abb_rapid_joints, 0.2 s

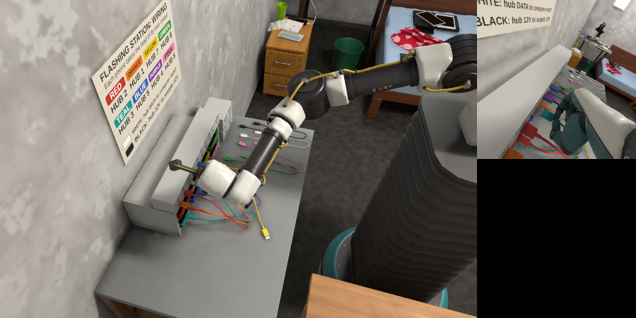R joints -11 70 66 52 -101 166, 150 -753 942, 2 -26 -97, -100 5 -3, 0, tips 17 38 107, 19 52 109, 7 45 62, -10 43 56, -22 42 51. Torso joints 438. Base. Camera 723 -563 1768, -64 -10 -76, -16 99 0
MoveAbsJ [-11.0,69.6,66.1,51.6,-101.1,166.4], vmax, fine, tool0;
g_MoveTo 0.0;
Set_thumb [17.0,38.2,106.8];
Set_index [19.4,52.2,108.8];
Set_middle [6.6,45.3,62.5];
Set_ring [-9.9,43.3,56.0];
Set_little [-21.9,41.9,51.2];
Set_torso [438.0];
Set_base [0.0,0.0,0.0];

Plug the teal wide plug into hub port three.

MoveAbsJ [-15.7,72.2,70.1,56.5,-100.0,170.1], vmax, fine, tool0;
g_MoveTo 0.5;
Set_thumb [18.0,43.2,104.7];
Set_index [20.4,47.2,105.9];
Set_middle [6.6,45.3,62.4];
Set_ring [-10.0,43.5,55.6];
Set_little [-21.5,41.9,51.2];
Set_base [0.1,0.3,0.0];
